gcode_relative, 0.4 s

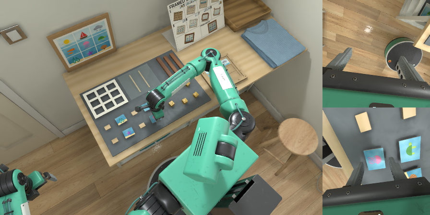R 430 -78 45, 1 0 -100, 96 -27 1, 58. L 423 523 266, 0 0 -100, 0 -100 0, 110. Base. Camera 75 247 1188, 29 -30 -91, -67 -74 3

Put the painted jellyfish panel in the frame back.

T1 G91 G1 X-1.3 Y1.1 Z-13.6 A0.0 B0.0 C-0.3 S57.6
